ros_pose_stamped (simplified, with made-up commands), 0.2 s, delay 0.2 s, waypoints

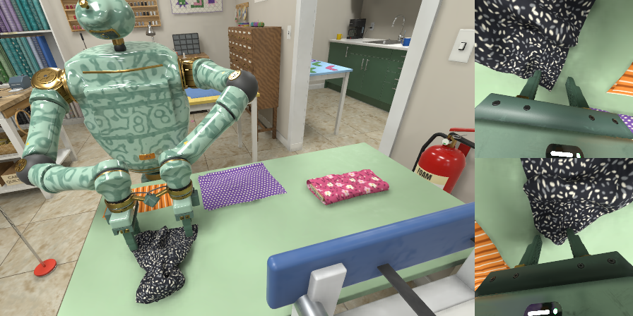R 504 -26 813, 4 -1 -100, 100 -1 4, 50. L 502 127 813, 4 0 -100, -100 0 -4, 49. Base. Camera 1028 171 1338, -84 19 -51, 25 97 -5
right_pose: {position: {x: 0.5040, y: -0.0260, z: 0.8133}, orientation: {x: 0.710, y: 0.704, z: 0.011, w: 0.015}}
right_gripper: {position: 0.0498}
left_pose: {position: {x: 0.5016, y: 0.1266, z: 0.8134}, orientation: {x: -0.707, y: 0.707, z: -0.014, w: 0.015}}
left_gripper: {position: 0.0495}
base: {forward: 0.0000, left: 0.0000, turn_left: 0.000}

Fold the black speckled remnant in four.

right_pose: {position: {x: 0.5038, y: -0.0257, z: 0.8118}, orientation: {x: 0.710, y: 0.704, z: 0.014, w: 0.016}}
right_gripper: {position: 0.0448}
left_pose: {position: {x: 0.5013, y: 0.1263, z: 0.8104}, orientation: {x: -0.708, y: 0.706, z: -0.016, w: 0.016}}
left_gripper: {position: 0.0398}
base: {forward: 0.0003, left: 0.0000, turn_left: 0.000}
